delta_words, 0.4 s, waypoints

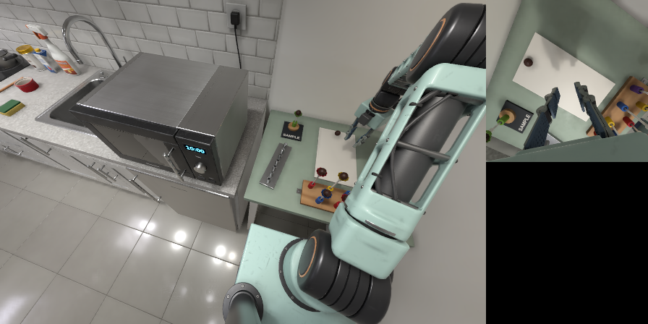R 484 584 485, 6 100 3, 49 -1 -87, 38. Camera 722, 0 85 53, 100 0 0

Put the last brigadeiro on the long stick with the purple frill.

R right 27 down 72 away 141 tipaway 2 ccw 8 tipright 3
